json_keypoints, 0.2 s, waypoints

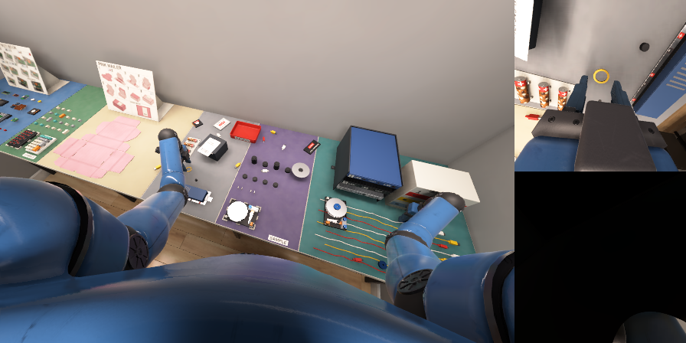R 423 -643 13, 0 0 -100, -40 -92 0, 14. L 565 470 39, 0 0 -100, -100 5 0, 46. Base. Camera 98 9 821, 52 7 -85, 14 -99 0
{"right": {"points": [423.1, -643.0, 133.5, 429.6, -627.2, 13.5, 416.1, -658.3, 13.5]}, "left": {"points": [564.6, 469.8, 158.6, 531.9, 471.7, 38.6, 597.3, 468.6, 38.6]}, "base": [0.0, 0.0, 0.000]}

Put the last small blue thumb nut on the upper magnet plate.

{"right": {"points": [423.1, -642.9, 138.8, 428.5, -630.0, 18.8, 417.4, -655.5, 18.8]}}
